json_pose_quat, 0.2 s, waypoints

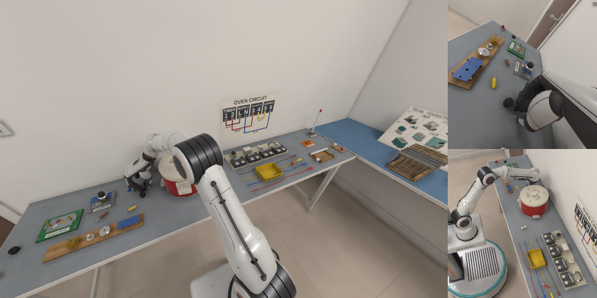R 661 328 26, -2 0 -100, 21 98 -1, 17, tips 21 48 176, 34 87 177, 9 87 177, -14 61 79, -31 59 72. Camera 22 124 682, 73 -30 -61, -38 -92 0
{"arm": {"position": [0.661, 0.328, 0.026], "rotation": [0.009, -0.104, -0.995, 0.002], "gripper": 0.017, "thumb": [0.021, 0.048, 0.176], "index": [0.034, 0.087, 0.177], "middle": [0.009, 0.087, 0.177], "ring": [-0.014, 0.061, 0.079], "little": [-0.031, 0.059, 0.072]}}

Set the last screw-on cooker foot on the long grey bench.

{"arm": {"position": [0.660, 0.328, 0.022], "rotation": [0.005, -0.102, -0.995, 0.001], "gripper": 0.003, "thumb": [0.022, 0.061, 0.172], "index": [0.033, 0.083, 0.176], "middle": [0.009, 0.079, 0.174], "ring": [-0.015, 0.060, 0.080], "little": [-0.030, 0.059, 0.073]}}
